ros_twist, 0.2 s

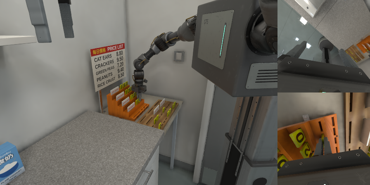R 377 -604 883, 0 0 -100, -87 48 0, 5. L 563 220 1422, 0 0 -100, 0 -100 0, 110. Base. Camera 405 584 1435, -2 -92 -38, -100 3 -2

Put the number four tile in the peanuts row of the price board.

right_twist: {linear: {x: 0.000, y: 0.000, z: 0.000}, angular: {x: 0.00, y: 0.00, z: 0.00}}
right_gripper: {position: 0.024}
left_twist: {linear: {x: 0.000, y: 0.000, z: 0.000}, angular: {x: 0.00, y: 0.00, z: 0.00}}
left_gripper: {position: 0.110}
cmd_vel: {linear: {x: 0.000, y: 0.000}, angular: {z: 0.00}}
